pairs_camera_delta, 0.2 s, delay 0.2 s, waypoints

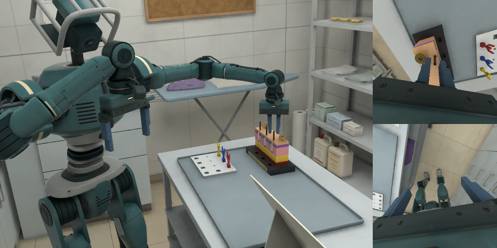R -144 35 964, 6 94 33, -65 29 -70, 110. L 346 25 1530, 6 94 34, -96 -3 28, 19. Base. Camera 1573, -6 -94 -33

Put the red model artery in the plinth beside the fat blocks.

R: position x=+0 y=-1 z=+0 | L: position x=-52 y=-25 z=-9 rotation rx=+0.6 ry=+14.4 rz=+5.3 grip=+25 | base forward=+0 left=+0 turn_left=+0.0
